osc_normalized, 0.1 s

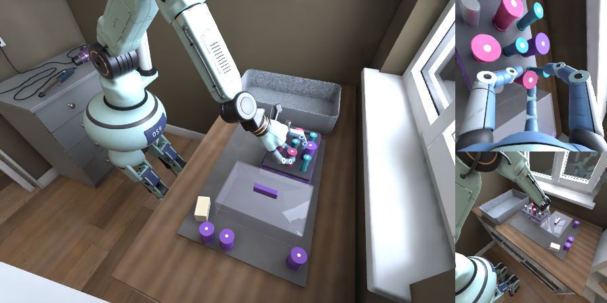R 629 -44 132, 65 30 -70, 68 -65 34, 38, tips 0 -25 146, 28 16 146, -21 13 147. Base. Camera 613 -547 638, -26 62 -74, 93 37 -1

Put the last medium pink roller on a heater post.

[0.001, 0.000, -0.013, 0.000, 0.000, 0.000, 0.66, 0.000, 0.000, 0.000, 0.000, 0.000, 0.000, 0.000, 0.000, 0.000, 0.000, 0.000, 0.000]
